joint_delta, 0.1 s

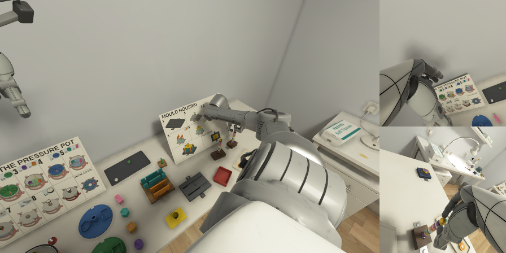R joints 10 66 -23 65 47 -101 142, 348 -805 123, -5 -3 -100, -87 -48 5, 10, tips 17 32 122, 18 70 123, 7 46 77, -11 43 68. L joints 109 33 -66 85 -105 94 -106, 596 -82 604, 0 0 -100, -100 0 0, 104, tips 9 10 133, 25 -112 135, 6 -113 135, -11 -113 131. Torso joints 897. Base. Camera 109 -70 803, 46 -59 -66, -78 -62 0

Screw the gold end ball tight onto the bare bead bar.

R402560480639452622407500t500500500i500499500m500500502r500500503 L501500500501500501501500 B500500500
